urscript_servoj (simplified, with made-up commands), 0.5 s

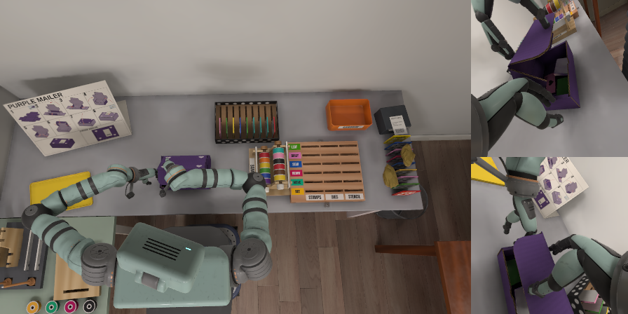R joints 62 18 -55 113 76 -117 95, 388 69 975, -8 -3 -100, 85 52 -9, 75, tips 14 -2 104, 18 85 106, 4 86 105. L joints 50 71 -66 121 89 -48 16, 379 171 887, -15 -3 -99, -54 84 6, 26, tips 13 -20 105, 18 -58 106, 4 -58 105. Torso joints 283. Base. Camera 102 -189 2206, 27 0 -96, -3 -100 -1
right: servoj([1.0820, 0.3159, -0.9672, 1.9784, 1.3334, -2.0507, 1.6610])
right: rq_move(18)
right: set_thumb([0.014, -0.002, 0.104])
right: set_index([0.018, 0.085, 0.106])
right: set_middle([0.004, 0.086, 0.105])
left: servoj([0.8691, 1.2427, -1.1469, 2.1070, 1.5498, -0.8443, 0.2828])
left: rq_move(172)
left: set_thumb([0.013, -0.020, 0.105])
left: set_index([0.018, -0.058, 0.106])
left: set_middle([0.004, -0.058, 0.105])
set_torso([0.283])
set_base([0.000, 0.000, 0.0000])

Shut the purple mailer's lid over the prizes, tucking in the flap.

right: servoj([0.9879, 0.3316, -1.0424, 2.0809, 1.0858, -1.9683, 1.6260])
right: rq_move(21)
right: set_thumb([0.014, -0.003, 0.104])
right: set_index([0.017, 0.087, 0.105])
left: servoj([0.8416, 1.2488, -1.1509, 2.1300, 1.5062, -0.8288, 0.2995])
left: rq_move(171)
